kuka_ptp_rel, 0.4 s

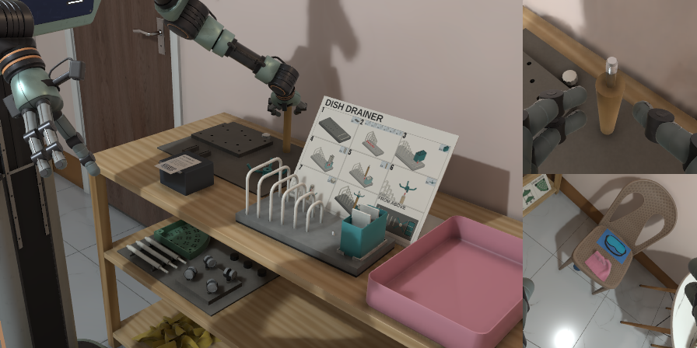R joints 8 14 137 6 -104 61, 505 -285 1231, 65 -9 -75, 41 -79 45, 126, tips 0 -75 146, 12 74 147, -12 74 147. L joints -9 49 55 5 -69 -158, 207 789 937, -34 67 -66, 90 44 -1, 38, tips 0 28 146, 12 -27 147, -12 -27 147. Torso joints 930. Base. Camera 1174 -803 1606, -50 75 -43, 83 56 1

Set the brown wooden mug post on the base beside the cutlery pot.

L: PTP_REL {A1 4.51, A2 -1.66, A3 -8.71, A4 -2.55, A5 5.56, A6 -2.04}
L: GRIP(38.5)
